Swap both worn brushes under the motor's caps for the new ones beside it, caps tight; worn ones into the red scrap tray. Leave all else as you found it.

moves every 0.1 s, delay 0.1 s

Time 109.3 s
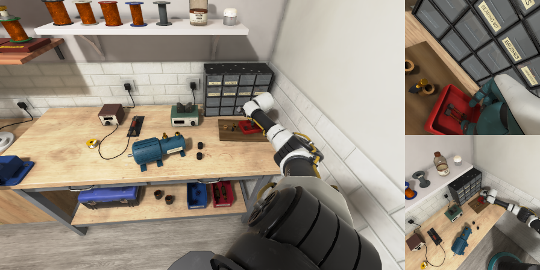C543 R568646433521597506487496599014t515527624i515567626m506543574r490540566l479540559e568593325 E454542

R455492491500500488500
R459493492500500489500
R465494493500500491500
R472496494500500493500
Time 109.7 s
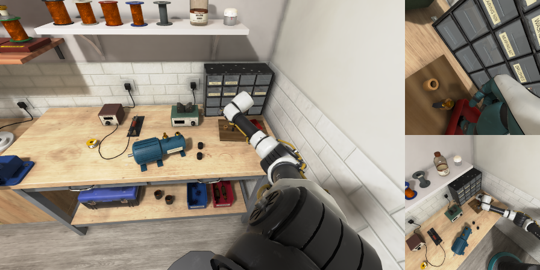C543 R553643430536593506487499599014t515527624i515567626m506543574r490540566l478539560e561601324 E454542

R482500495500500495500
R489504496500500496500
hold
hold
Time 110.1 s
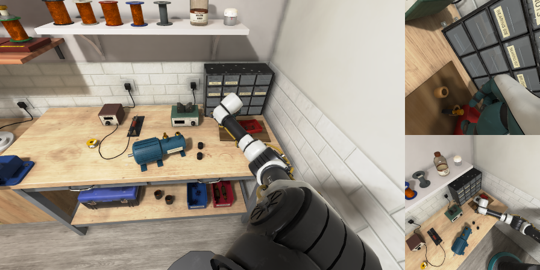C543 R547644428542591506487500599014t515527624i515567626m506543574r490540566l478539560e553606324 E454542

R501498499500500500500
hold
hold
R500505500
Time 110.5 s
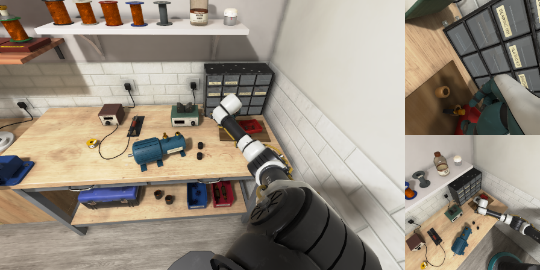C543 R547644428542591506487500599014t515527624i515567626m506543574r490540566l478539560e552606324 E454542

R501512501
R501512500
hold
hold
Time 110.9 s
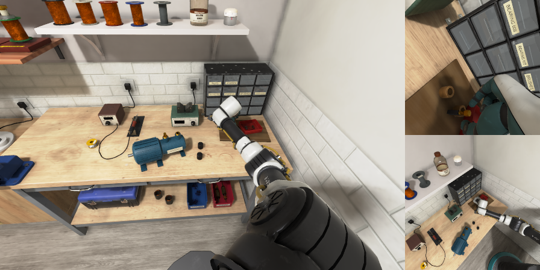C543 R547648429542591506487500599014t515527624i515567626m506543574r490540566l478539560e550607324 E454542

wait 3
R500498499
R501498500
hold
hold
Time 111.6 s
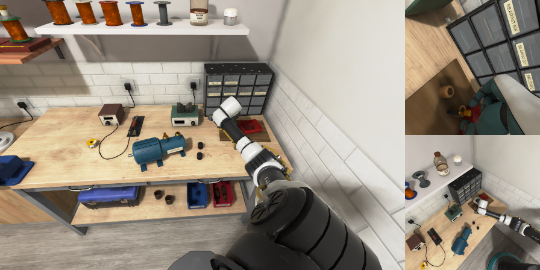C543 R547648429542591506487500599014t515527624i515567626m506543574r490540566l478539560e550607324 E454542

hold
R499498498t500505500i500493500
R498499497
Rt500505500i501493500
Rt500505500i501493500
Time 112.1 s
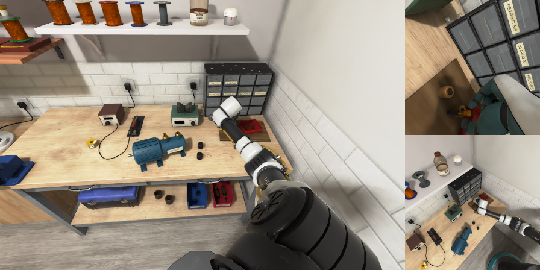C543 R547648429542591506487500599008t515530624i515562626m506543574r490540566l478539560e550607324 E454542

Rt500504500i501493500
Rt500505500i501493499
Rt500502499
Rt501508498i501491497m500500498r500501499l501501498
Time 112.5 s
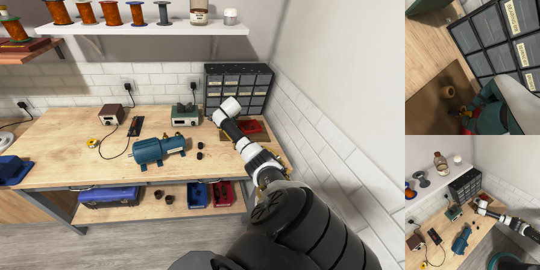C543 R547649429542591506487500599002t515534625i516556627m506544574r490540566l478539560e550607324 E454542

Rt501513495i502487495m500500497r500500497
Rt501514495i502487495m500500497l501500497
Rm500500497r500500497l501500497
R500497498t502513496m500500497r500500497
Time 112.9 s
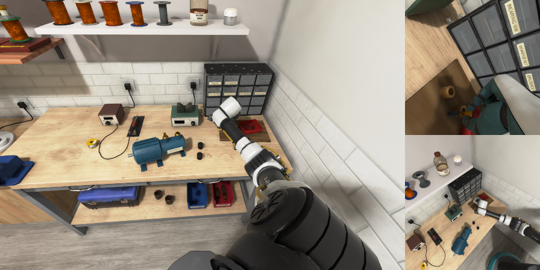C543 R547649429542591506487500599000t515534624i516555626m506544572r490540564l479540558e550607324 E454542

R500492498m500500497r500500497l500500498
R500486498m500500497r500500497l500500498
R500480499
R500478498m500500497r500501497l500501498
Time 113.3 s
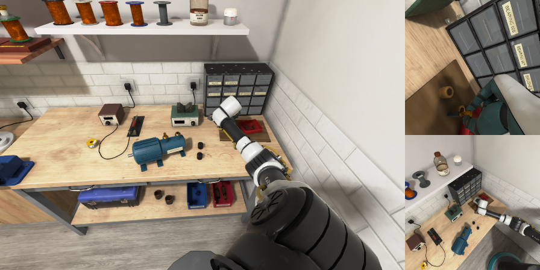C543 R547647429542591506487500599000t515535624i516555626m506544568r490540560l479540554e551607324 E454542

R500484499
R500491498m500500497l500501498
hold
Rm500501498r500501499l500501499
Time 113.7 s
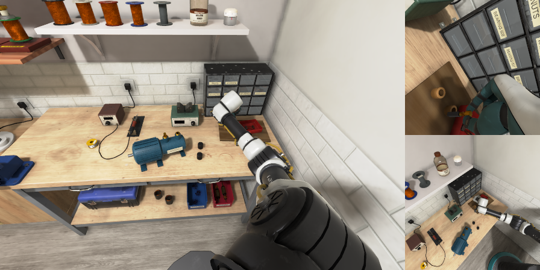C543 R547641429542591506487500599000t515535624i516555626m506544565r490541557l479541552e552605325 E454542

hold
R498496498500499500500
R495492496500496500500r499501499
R489488492500492500500
R482487487501488501500
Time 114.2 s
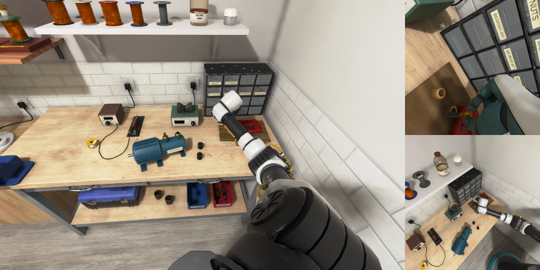C543 R546641429542591506485500599000t515535624i516555626m506545563r490542556l478542551e553605325 E454542

R476488484501485501500
R473488483501484501500
R472488482500483501500
R472487482500483501500
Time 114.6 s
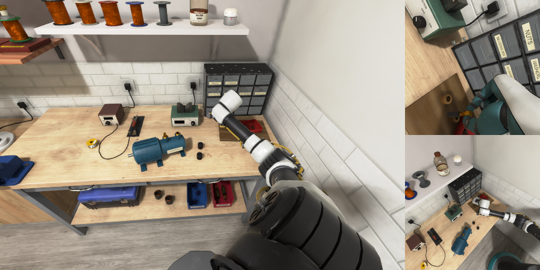C543 R538637424540591515468499595000t515535624i516555626m506545563r490542556l478542551e561604322 E454542

R473488483500483501500
R473488483500484501500
R473488483500483501500
R472488483501483501500
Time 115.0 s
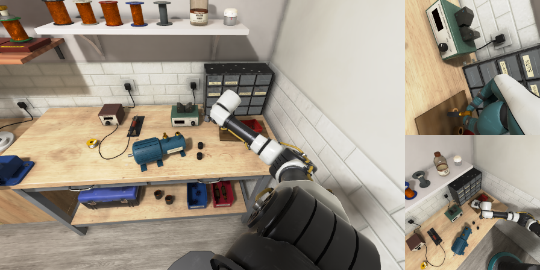C543 R528633418535591523448498585000t515535624i516555626m506545563r490542556l478542551e567601321 E454542

R472488483501483501500
R472488483500484501500
R472487483500483501500
R472488483500483501500
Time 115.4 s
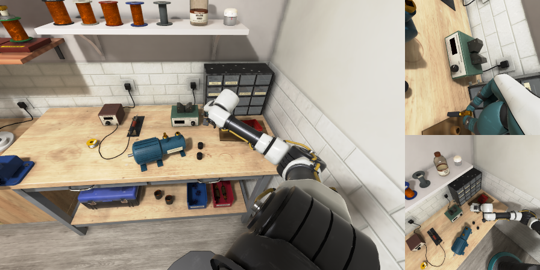C543 R517629413528591531431497572000t515535624i516555626m506545563r490542556l478542551e571598320 E454542

R473488483501483501500
R473488484501483501500
R473488484500483501500
R472488483500483501500
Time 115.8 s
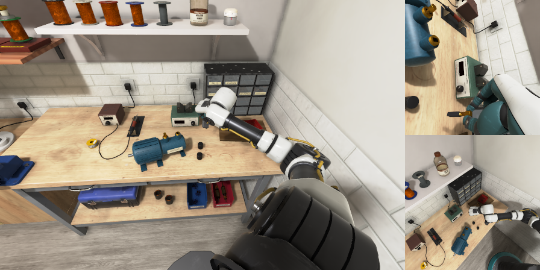C543 R507625407520591537416496555000t515535624i516555626m506545563r490542556l478542551e573596321 E454542

R472488483500484501500
R472488483501483501500
R472488484501483501500
R473488484501483501500
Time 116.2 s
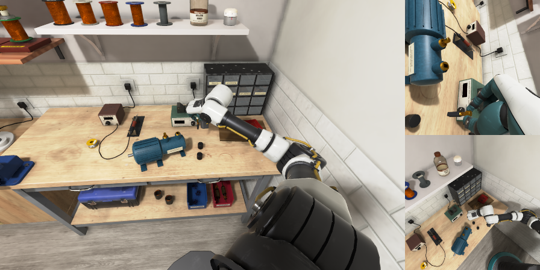C543 R496621401510591541407495535000t515535624i516555626m506545563r490542556l478542551e570597322 E454542

R473488484500483501500
R472488484500483501500
R473489484500484500500
R475489485501485500500t503513496r500501500
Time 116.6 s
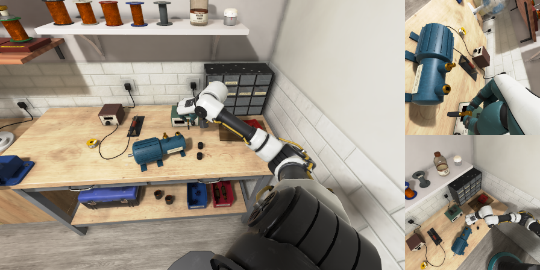C543 R485617396500590543401493513000t515535624i516555626m506545563r490542556l478542551e565600323 E454542

R478491487501486500500
R482494489500488501500
R488500493500491501500
R495505496500495501500
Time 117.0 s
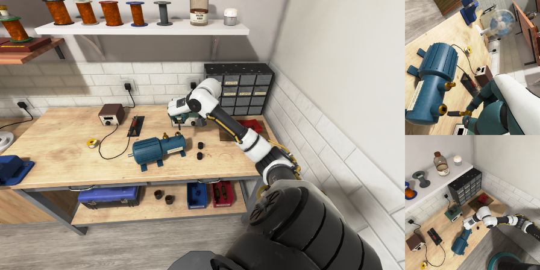C543 R477614391492590543400493495000t516534624i516555626m506545563r490543556l478542551e557604324 E454542

R499508498500497500500
hold
R500501499500500500500
hold
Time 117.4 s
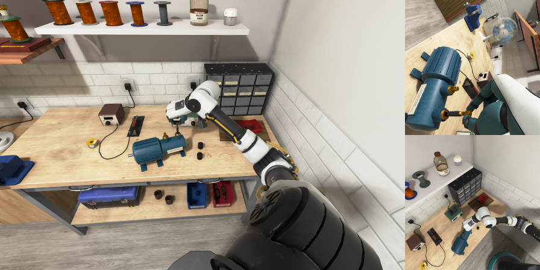C543 R475617390489590542401493490000t516534624i516555626m506545563r490543556l478542551e556605324 E454542

hold
hold
R498499500500497498500
R497500500501495497500
R497501500
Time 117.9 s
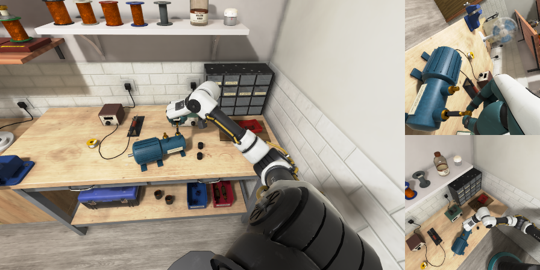C543 R475617390489590542401493489000t516534624i516555626m506545563r490543556l478542551e556605324 E454542

R499502499
R500503499500500499500
R500503498
R500502498
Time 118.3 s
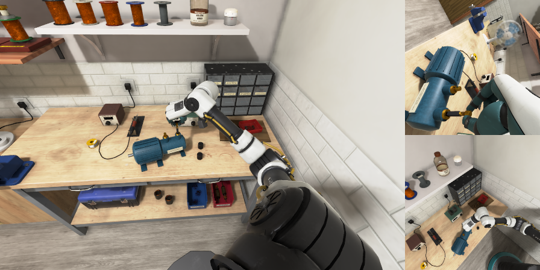C543 R475618391490590542401495486000t516534624i516555626m506545563r490543556l478542551e554606324 E454542

R500503499
R500504499
R499505499
R499504498
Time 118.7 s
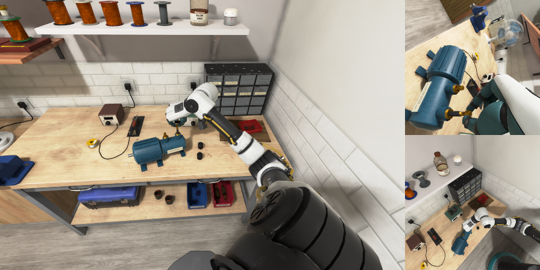C543 R475620391490590542401496486000t516534624i516555626m506545563r490543556l478542551e553607323 E454542

R499504498
R500505498
R500505499
R500505499
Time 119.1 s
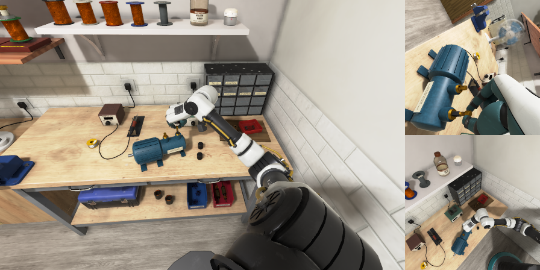C543 R475623390490590542401496486000t516534624i516555626m506545563r490543556l478542551e553608322 E454542

R500505499
R500505498
R500505499
R500504499
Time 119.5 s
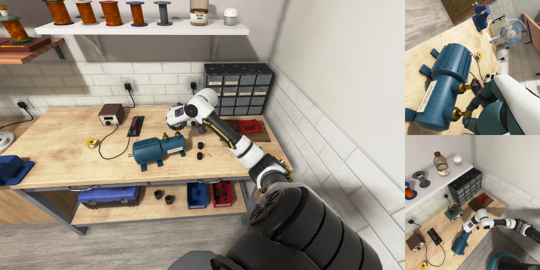C543 R475625390490590542401496486000t516534624i516555626m506545563r490543556l478542551e553609321 E454542

R500505499
R499503498
hold
hold
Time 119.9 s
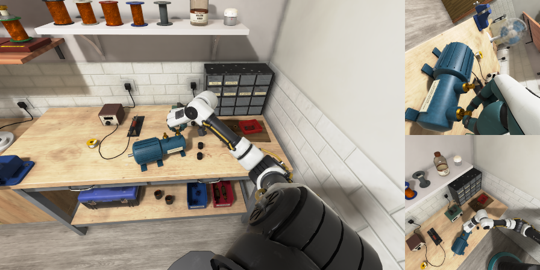C543 R475628391490590542401496486000t516534624i516555626m506545563r490543556l478542551e553610321 E454542

R500499499
hold
Rt501510497i502490496
Rt500503499i500497499
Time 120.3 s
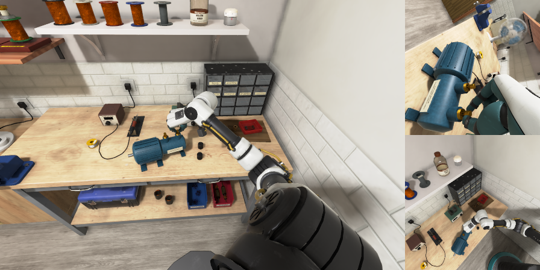C543 R475628391490590542401496486000t516534624i516555626m506545563r490543556l478542551e553610320 E454542

Rt500499500i500501500
Rt500497500i499503500
Rt500495500i499505500
Rt500490500i499512499m500498503r500498503l501498502
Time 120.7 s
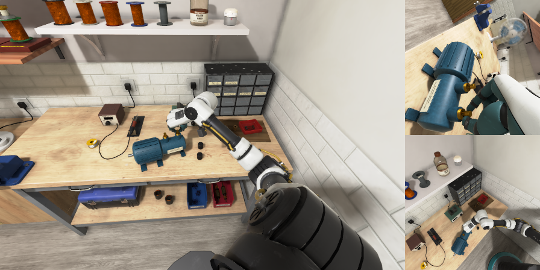C543 R475628391490590542401496486004t515532624i516557626m506545563r490543556l478542551e553610320 E454542

Rt500494500i499509499m500497505r500498506l501497503
Rt500499500m500500506r500498506l500498505
R500497498i500501500m500500504r500500502
R500491499r500500502l501500503
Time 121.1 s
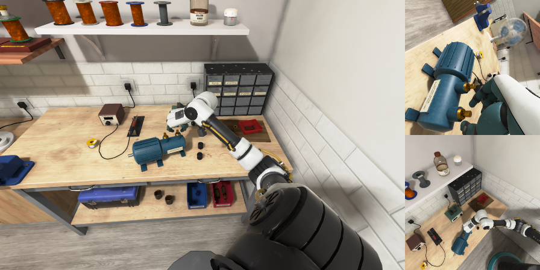C543 R475628391490590542401496486015t515525624i515567625m506543568r490541561l479539555e553610320 E454542

R500485499m500500502r500500502l501500502
R499479499m500500502
R499478498m500500502r500500502l500500502
R500484499m500500502r500500502
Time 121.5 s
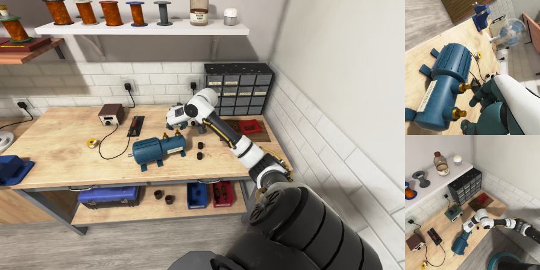C543 R475624391490590542401496486014t515527624i515568625m506543570r490541564l479539558e553609322 E454542

R500492499m500500502
Rm500500502
Rm500501502
hold
hold
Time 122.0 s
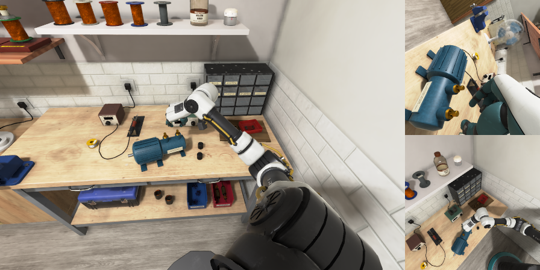C543 R475620391490590542401496486014t515527624i515567625m507543574r490541566l479539559e553607323 E454542

hold
R499499498
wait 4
Rt499496501i500505501m499500504
Rt499484502i501516502m499504521
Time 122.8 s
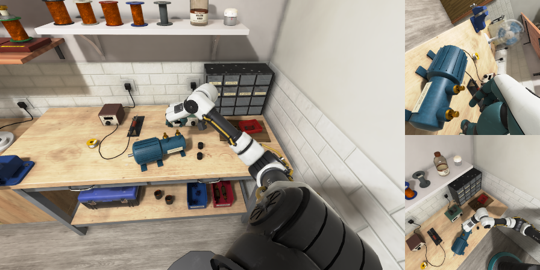C543 R475621390490590542401496486014t515527624i515568625m507543574r490541566l479539559e553608323 E454542

Rt500471501i504529501m498527543
Rt500468498i508530498m497551544
Rt501477496i506521496m500548526
Ri504509497m503533505
